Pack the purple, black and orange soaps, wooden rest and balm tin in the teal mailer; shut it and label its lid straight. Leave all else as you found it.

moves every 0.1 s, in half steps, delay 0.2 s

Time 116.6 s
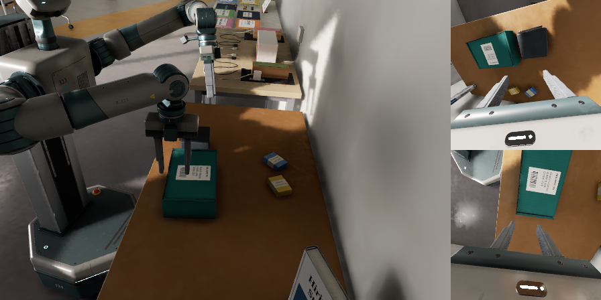C536 R472650422500600500600500501060e396594385 L493640521513593466504534594095e461591625

done
